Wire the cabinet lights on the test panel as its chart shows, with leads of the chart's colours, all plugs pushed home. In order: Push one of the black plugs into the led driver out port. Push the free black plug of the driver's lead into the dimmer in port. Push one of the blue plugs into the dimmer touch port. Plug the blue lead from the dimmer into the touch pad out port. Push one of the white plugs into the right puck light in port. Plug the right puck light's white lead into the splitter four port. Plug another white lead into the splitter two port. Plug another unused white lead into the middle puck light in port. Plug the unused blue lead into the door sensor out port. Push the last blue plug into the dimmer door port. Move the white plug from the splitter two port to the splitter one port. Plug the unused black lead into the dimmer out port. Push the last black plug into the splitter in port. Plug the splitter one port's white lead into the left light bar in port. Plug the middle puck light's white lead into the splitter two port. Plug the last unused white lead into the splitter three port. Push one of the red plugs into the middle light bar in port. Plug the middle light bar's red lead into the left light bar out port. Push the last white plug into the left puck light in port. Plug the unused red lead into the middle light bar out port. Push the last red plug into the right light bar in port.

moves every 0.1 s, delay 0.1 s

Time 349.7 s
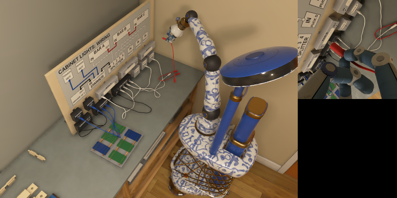C549 R532731595450582528572557460013t500528602i507499642m492499642e587712507

R499500501
hold
hold
hold
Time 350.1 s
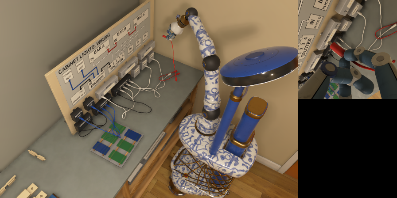C549 R532730595451582528572557460013t500528602i507499642m492499642e587713507

B500501500
B500507500
B500516500
B500526500
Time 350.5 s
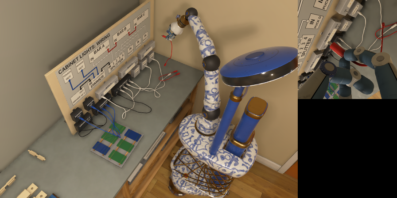C549 R531730594450582528572557460013t500528602i507499642m492499642e585713504

B499535501
B499542501
B499548501
B499551501
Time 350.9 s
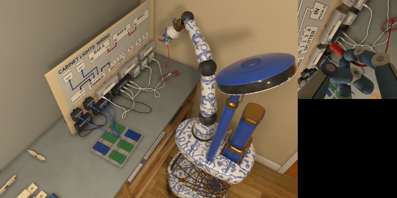C549 R522730580450582528572557460013t500528602i507499642m492499642e575713490

B499552500
B499551500
B500548501
B500543501
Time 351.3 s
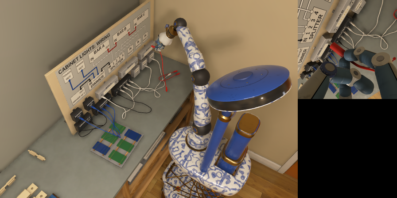C549 R510730562450582528572557460013t500528602i507499642m492499642e563713472

B499536501
B499527500
B500517500
B500508500
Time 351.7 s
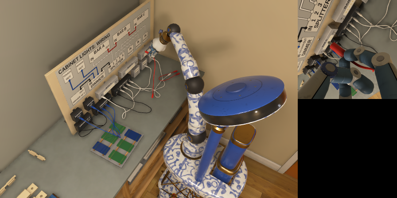C549 R502730550450582528572557460013t500528602i507499642m492499642e557713463

hold
hold
hold
hold
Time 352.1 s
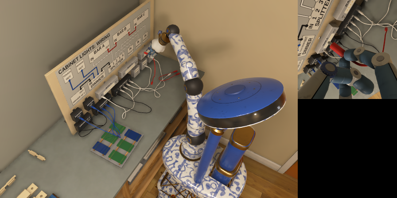C549 R501730550450582528572557460013t500528602i507499642m492499642e556713462

hold
hold
hold
R495520502
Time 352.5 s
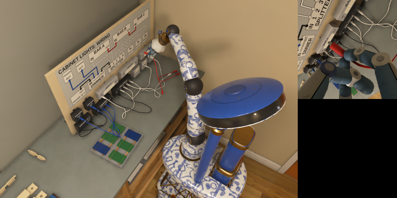C549 R501730550450582528572557460013t500528602i507499642m492499642e556713462

R489542503
R484554504499501499500
R481557504499502498500
R478559505498503497500
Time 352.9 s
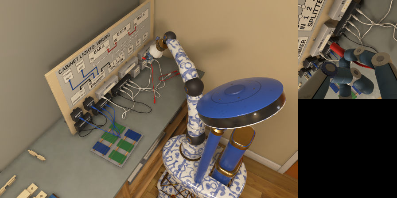C549 R496748551451583527572556459013t500528602i507499642m492499642e556712460

R476558506498503496500
R474557508498503496500
R471555509498503496500
R468552513498503496500
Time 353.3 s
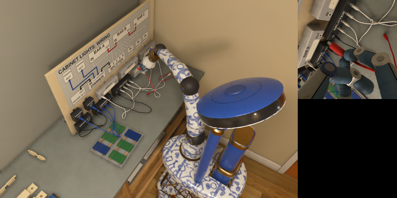C549 R486772554457586526573551454013t500528602i507499642m492499642e548716466

R466549515499502497500
R466541517
R469533517
R474524516
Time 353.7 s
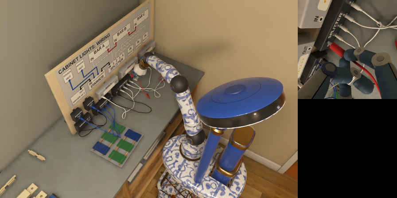C549 R472792561461588525574547452013t500528602i507499642m492499642e536724477

R479518513
R488510507
R496503503
hold
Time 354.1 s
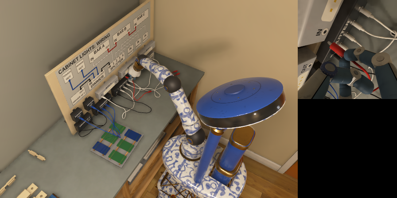C549 R465798565461588525574547452013t500528602i507499642m492499642e532729481

R500499500
hold
hold
hold
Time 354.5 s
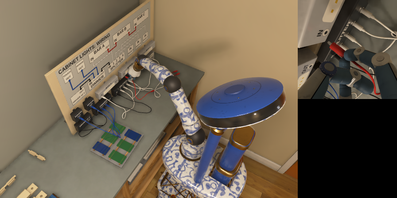C549 R465798565460588526574547452013t500528602i507499642m492499642e532729481

hold
hold
hold
hold
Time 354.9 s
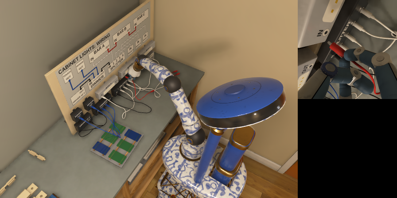C549 R465798565460588526574547452013t500528602i507499642m492499642e532729481

hold
hold
hold
hold
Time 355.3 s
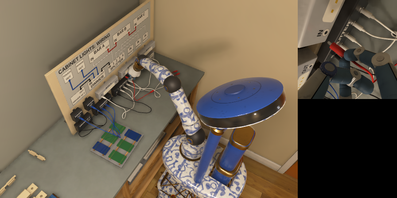C549 R465798565460588526574547452013t500528602i507499642m492499642e532729481

hold
hold
hold
R499500504498500497500
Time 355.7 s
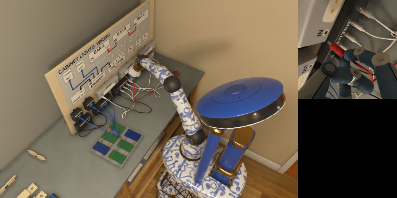C549 R465798565460588526574547452013t500528602i507499642m492499642e532729481

R498500508497501495500
R497501509497501495500
R498501506498500497500
R498500505
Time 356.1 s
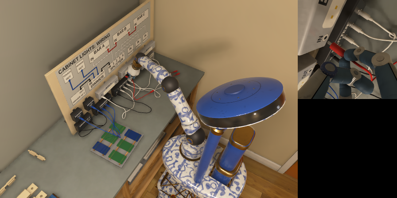C549 R464798568466591523576541450013t500528602i507499642m492499642e528734485

R496500504
R494500504
R494500503
R496499503
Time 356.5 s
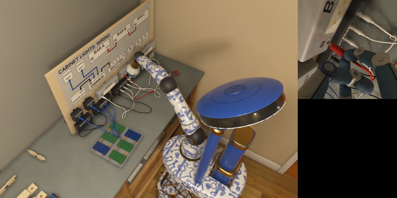C549 R463798570466591522577540450013t500528602i507500642m493500642e527737487

hold
Rt500500498
hold
R498500501
R496499502
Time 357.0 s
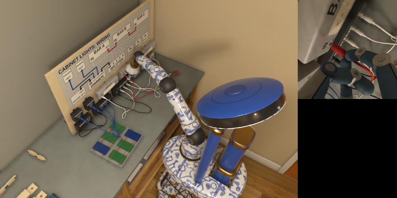C549 R462798570466591522577540450013t500528600i507501642m493502642e527737487

R493498504t500500501
R491498505i484495489m515495490
R491498506
R490499506
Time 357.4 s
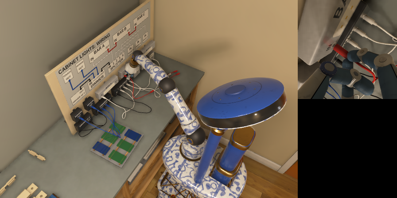C549 R461797571467592522577540450015t500528601i507505643m493506643e526739488

R489500506
R491501505
hold
hold
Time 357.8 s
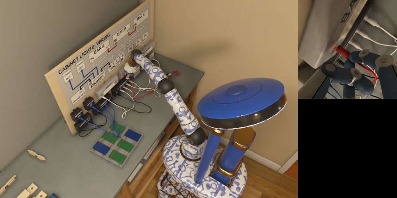C549 R459797572467592522577539450019t500528601i507509643m492509643e524743490

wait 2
Ri493495494m506495495
Ri508504499m492504499
Rt500500501
Ri509502499m491503499
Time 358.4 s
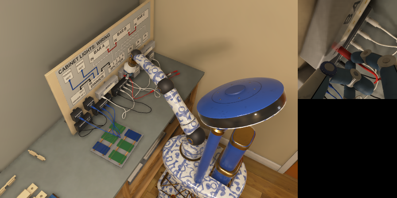C549 R458797573466592522577540450025t500528602i511511642m488512642e524743491

Ri508503500
R500499500500500500500t500500498i502499502m500498502
Ri497496502m504495502
Ri494494502m506494502
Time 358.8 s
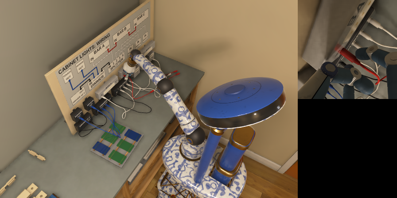C549 R457797573466592522577540450030t500528601i517512644m484512644e523744491

Ri496496502m503496502
Ri499498502m501498502
Rt500500501
hold
R502497499t500500502
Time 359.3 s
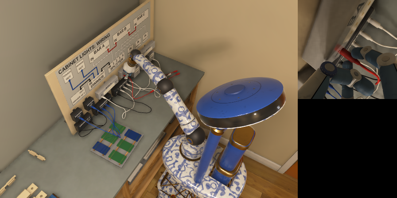C549 R458797573466592522576540450024t500528601i514508646m487508646e524744491

R507486496
R513475493500499500500
R518473491502496498500
R519478490503491496500
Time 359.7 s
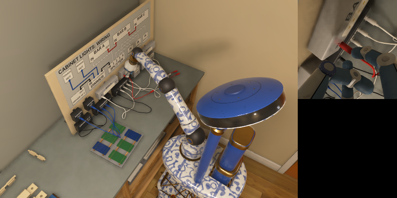C549 R462789570467591523578540452024t500528602i514508646m487508646e527737488

R516485491506484492500
R514491493508477489500
R512496494510471486500
R512498494511466485500
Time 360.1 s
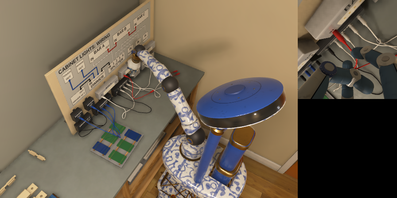C549 R469784567473593524594531484024t500528602i514508646m487508646e530733484

R511500494511463483500
R511502495510463483500
R510503496509463482500
R510504496508463482500
